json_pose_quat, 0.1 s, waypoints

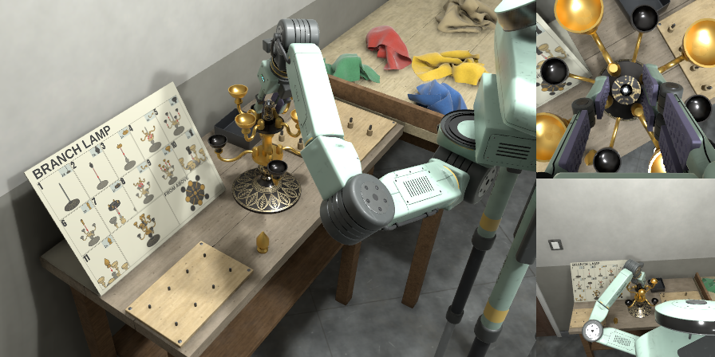R 659 -87 251, 30 -36 -88, -78 -62 -1, 35. Base. Camera 405 1016 981, 17 -75 -64, -97 -24 2
{"arm": {"position": [0.659, -0.087, 0.251], "rotation": [0.102, 0.873, -0.423, 0.219], "gripper": 0.035}, "base": [0.000, 0.000, 0.000]}

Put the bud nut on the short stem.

{"arm": {"position": [0.659, -0.087, 0.252], "rotation": [0.103, 0.875, -0.420, 0.216], "gripper": 0.037}}
